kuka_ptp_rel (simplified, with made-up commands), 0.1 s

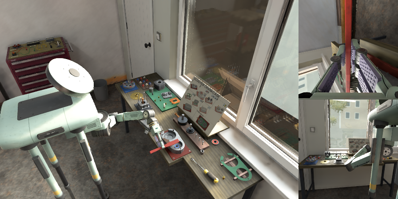R joints -69 57 82 132 79 67 124, 576 -189 91, -2 -85 -52, 0 52 -85, 10. Torso joints 591. Base. Camera 127 -1026 1209, 32 73 -60, 90 -44 -4

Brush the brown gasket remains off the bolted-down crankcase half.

PTP_REL {A1 -3.58, A2 -4.05, A3 2.95, A4 0.07, A5 -0.71, A6 -0.77, A7 3.48}
GRIP(0.1)
SET_torso({t1 -1.2})
